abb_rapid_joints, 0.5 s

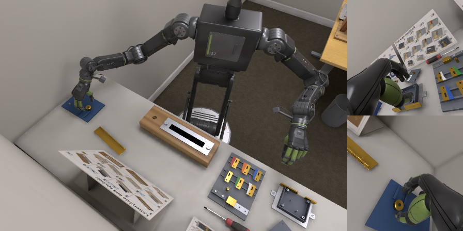R joints 4 47 35 79 -135 74 165, 401 -647 58, -1 0 -100, 94 -33 0, 48, tips 15 15 124, 24 78 126, 6 78 125, -10 41 66, -22 39 60. L joints 2 59 -3 120 30 -43 33, 513 342 159, 50 -3 -86, -86 8 -50, 32, tips 15 -23 125, 24 -71 125, 6 -71 125, -10 -40 66, -22 -39 60. Torso joints 468. Base. Camera 984 -46 1007, -55 -11 -83, -24 97 3
T_ROB_R: MoveAbsJ [4.2,46.8,35.4,79.1,-135.1,74.3,165.3], vmax, fine, tool0;
T_ROB_R: g_MoveTo 48.1;
T_ROB_R: Set_thumb [14.7,14.9,124.3];
T_ROB_R: Set_index [23.6,77.5,125.6];
T_ROB_R: Set_middle [6.2,78.4,125.4];
T_ROB_R: Set_ring [-10.3,40.5,65.7];
T_ROB_R: Set_little [-21.6,38.7,59.9];
T_ROB_L: MoveAbsJ [1.5,59.2,-2.9,120.3,30.1,-43.4,33.1], vmax, fine, tool0;
T_ROB_L: g_MoveTo 32.4;
T_ROB_L: Set_thumb [14.7,-23.3,124.6];
T_ROB_L: Set_index [23.8,-70.6,125.3];
T_ROB_L: Set_middle [5.8,-70.7,125.3];
T_ROB_L: Set_ring [-9.8,-40.1,65.8];
T_ROB_L: Set_little [-21.6,-39.4,59.5];
Set_torso [467.7];
Set_base [0.0,0.0,0.0];

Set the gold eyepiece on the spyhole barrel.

T_ROB_R: MoveAbsJ [3.4,45.0,35.3,75.3,-135.1,69.8,162.1], vmax, fine, tool0;
T_ROB_R: g_MoveTo 41.3;
T_ROB_R: Set_thumb [15.2,18.7,123.9];
T_ROB_R: Set_index [23.4,75.2,125.1];
T_ROB_R: Set_middle [6.2,74.6,124.9];
T_ROB_R: Set_little [-21.3,39.7,59.0];
T_ROB_L: g_MoveTo 32.6;
T_ROB_L: Set_thumb [14.8,-22.6,124.6];
T_ROB_L: Set_index [23.9,-70.5,125.3];
T_ROB_L: Set_middle [5.8,-71.2,125.3];
T_ROB_L: Set_ring [-9.8,-39.9,65.4];
T_ROB_L: Set_little [-21.5,-39.5,59.5];
